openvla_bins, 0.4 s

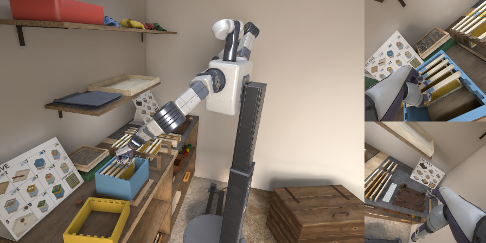R 169 -307 1847, -5 93 36, -86 -22 46, 96, tips 15 -12 123, 21 106 124, 4 106 125, -13 107 122, -28 104 102. L -307 230 1202, -6 93 36, 97 14 -21, 9, tips 15 -30 125, 15 -64 125, 7 -44 68, -10 -41 61, -21 -40 55. Base. Camera 835, 5 -93 -36

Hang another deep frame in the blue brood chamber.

128 128 128 128 128 128 255 128 128 128 128 128 128 128 128 128 128 128 128 128 128 128 124 92 155 128 128 128 19 128 127 128 128 129 128 127 128 131 128 128 131 128 129 131 128 128 128
